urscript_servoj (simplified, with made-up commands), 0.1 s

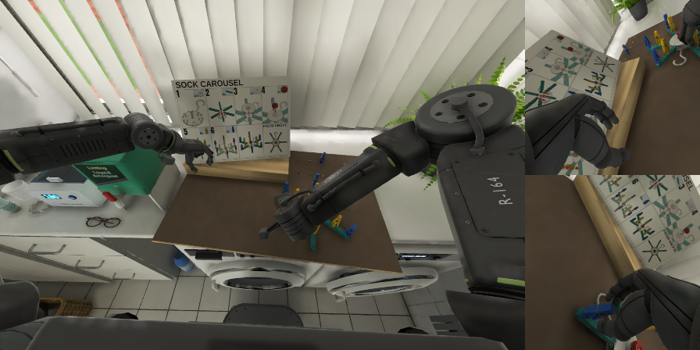R joints 104 18 -130 132 37 -76 110, 403 -52 81, 7 -19 -98, 96 28 2, 26, tips 13 20 104, 20 59 105, 5 59 105, -9 34 53, -18 33 48. L joints 107 62 -118 107 96 -38 -3, 524 220 164, 0 0 -100, -71 70 0, 36, tips 12 -15 104, 20 -63 105, 6 -64 105, -8 -34 55, -18 -33 50. Torso joints 807. Base. Head 2 49. Camera 132 5 584, 65 2 -76, 4 -100 0
right: servoj([1.8107, 0.3145, -2.2749, 2.2973, 0.6484, -1.3178, 1.9239])
right: rq_move(172)
right: set_thumb([0.013, 0.020, 0.104])
right: set_index([0.020, 0.059, 0.105])
right: set_middle([0.005, 0.059, 0.105])
right: set_ring([-0.009, 0.034, 0.053])
right: set_little([-0.018, 0.033, 0.048])
left: servoj([1.8666, 1.0737, -2.0559, 1.8701, 1.6703, -0.6717, -0.0448])
left: rq_move(142)
left: set_thumb([0.012, -0.015, 0.104])
left: set_index([0.020, -0.063, 0.105])
left: set_middle([0.006, -0.064, 0.105])
left: set_ring([-0.008, -0.034, 0.055])
left: set_little([-0.018, -0.033, 0.050])
set_torso([0.807])
set_base([0.000, 0.000, 0.0000])
set_head([0.0390, 0.8596])

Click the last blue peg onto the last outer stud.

right: servoj([1.9320, 0.5453, -2.3445, 2.3805, 0.5866, -1.1048, 1.7437])
right: set_ring([-0.009, 0.034, 0.055])
left: servoj([1.8663, 1.0711, -2.0570, 1.8708, 1.6660, -0.6705, -0.0397])
left: rq_move(143)
left: set_thumb([0.013, -0.015, 0.104])
left: set_middle([0.006, -0.063, 0.105])
left: set_little([-0.017, -0.033, 0.049])
set_base([0.000, 0.000, -0.0003])
